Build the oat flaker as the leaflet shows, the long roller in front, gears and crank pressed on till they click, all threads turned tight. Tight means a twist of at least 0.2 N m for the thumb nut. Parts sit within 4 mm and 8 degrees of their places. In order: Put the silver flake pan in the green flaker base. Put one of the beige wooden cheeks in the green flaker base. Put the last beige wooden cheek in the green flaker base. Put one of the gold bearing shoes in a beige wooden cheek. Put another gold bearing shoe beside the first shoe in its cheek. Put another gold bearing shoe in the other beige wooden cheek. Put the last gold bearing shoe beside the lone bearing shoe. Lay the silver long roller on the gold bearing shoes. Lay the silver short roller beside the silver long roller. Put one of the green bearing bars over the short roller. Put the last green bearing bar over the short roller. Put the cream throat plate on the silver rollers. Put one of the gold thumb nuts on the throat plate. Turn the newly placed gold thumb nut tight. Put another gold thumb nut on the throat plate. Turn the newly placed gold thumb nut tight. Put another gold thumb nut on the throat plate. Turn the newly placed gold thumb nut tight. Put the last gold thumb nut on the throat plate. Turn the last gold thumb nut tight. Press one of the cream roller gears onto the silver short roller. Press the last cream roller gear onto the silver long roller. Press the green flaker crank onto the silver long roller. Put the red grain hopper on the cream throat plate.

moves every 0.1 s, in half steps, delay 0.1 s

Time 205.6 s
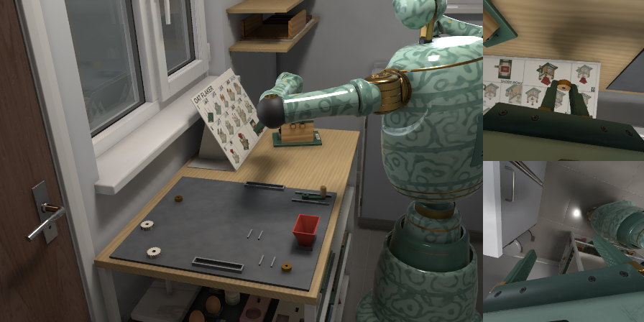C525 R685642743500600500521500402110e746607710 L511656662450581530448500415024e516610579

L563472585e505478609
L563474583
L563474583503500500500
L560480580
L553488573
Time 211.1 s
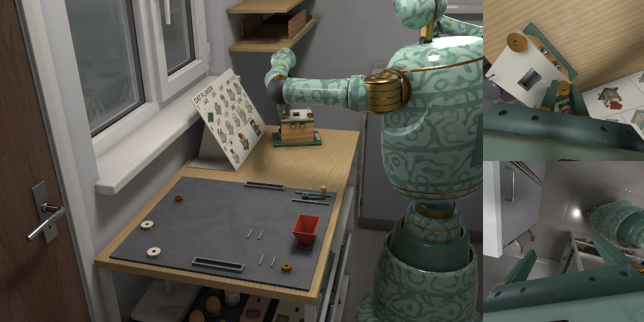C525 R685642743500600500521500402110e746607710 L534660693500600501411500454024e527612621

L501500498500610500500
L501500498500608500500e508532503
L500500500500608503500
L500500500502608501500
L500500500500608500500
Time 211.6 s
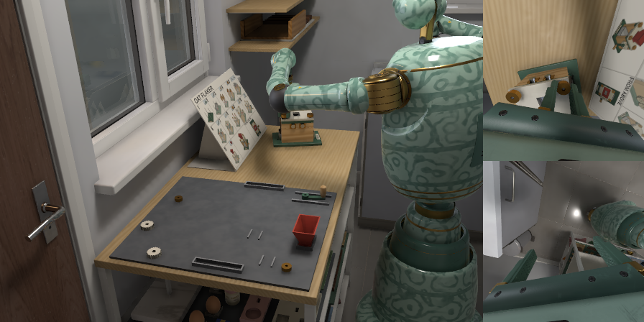C525 R685642743500600500521500402110e746607710 L534660693500600501422499562023e529621622

L500500500499610502500
L500500500502610501500e512532507
L500500500502610501500
L500502500502608501500e508516503
L500502500502610501500
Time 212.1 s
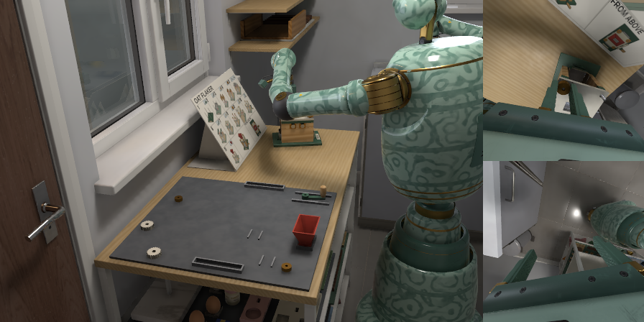C525 R685642743500600500521500402110e746607710 L534660693500600501514499599022e531627624

L500502500502610501500e503508500
L500502500502610501500e498500499
L500502500502608501500e497498498
L500502500502608501500
L500502500502600501514e500502500
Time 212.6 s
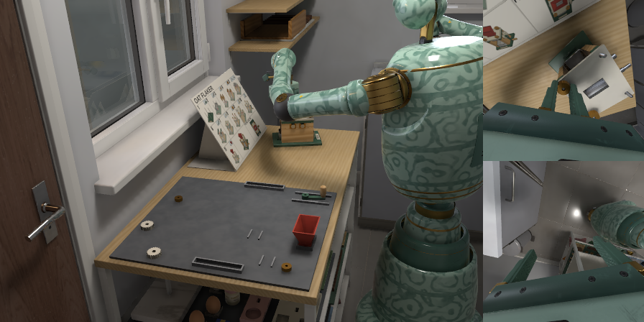C525 R685642743500600500521500402110e746607710 L533660693500600501588500547022e531627624

L502502501502562501500
L500500500500522500500
L501498498500504500500
L500498500502492501500
L500500500500452500500
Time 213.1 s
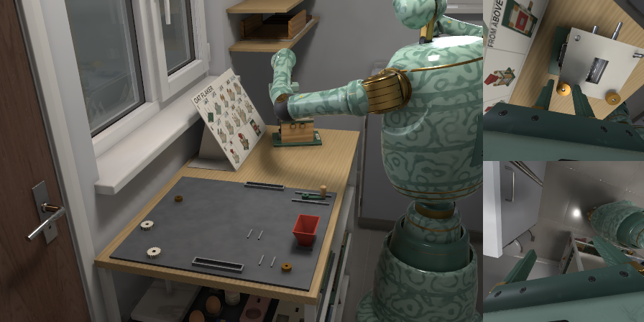C525 R685642743500600500521500402110e746607710 L533660693500600501600500499036e532627624

L501498498501412498500
L501498498501394498500
L498498499500392500500
L500498500500390500500
L500498500501390498500
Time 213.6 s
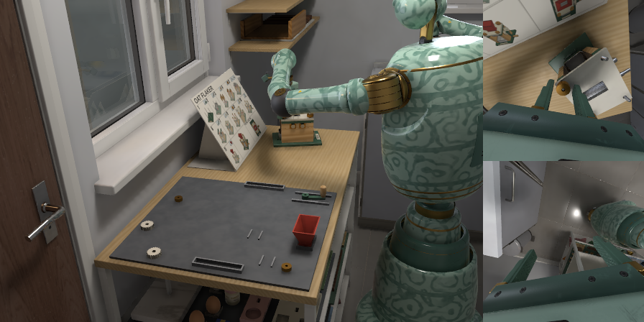C525 R685642743500600500521500402110e746607710 L533660693499600501565500576036e528620622

L500498497501392498500
L500498497500392500500
L500498500498392499500
L500498500500392497500
L500498500501390498500
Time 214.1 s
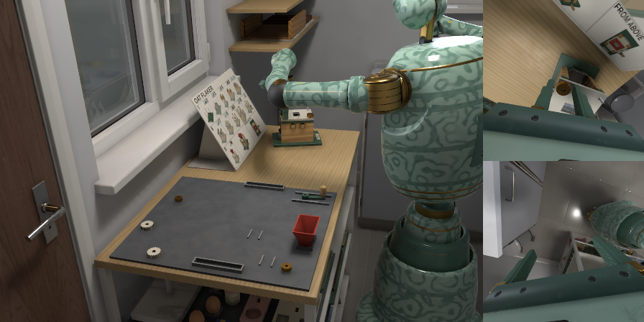C525 R685642743500600500521500402110e746607710 L533660693500600501477499597036e527614622

L501498498500392500500
L501498498500392500500
L500498500500390500500
L498500499501392498500
L501500498501392498500
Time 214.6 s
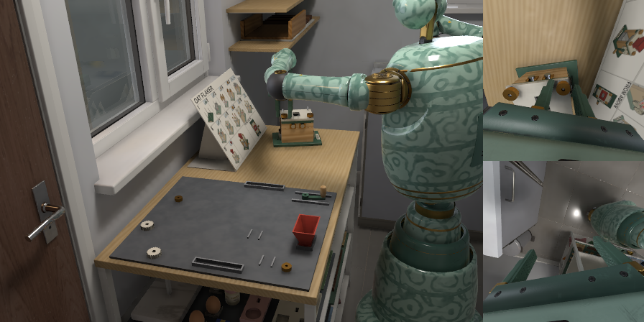C525 R685642743500600500521500402110e746607710 L533660694499600501402499518036e526605621

L501498498501392498500
L500498500500392500500
L498498499500394500500
L501498498501392498500
L501498498501392498500
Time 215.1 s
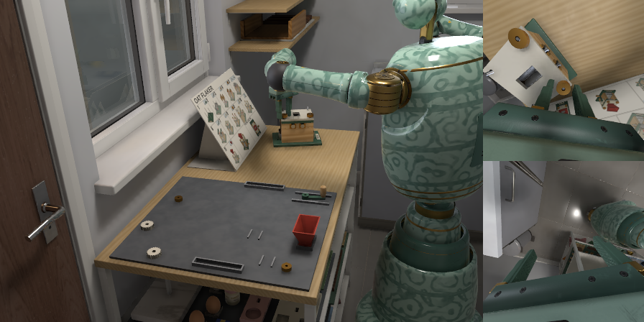C525 R685642743500600500521500402110e746607710 L533660693499600501434500425036e527598621

L500498500501398498500
L498498499500438500500
L500498497500478500500
hold
L500500500500502500464
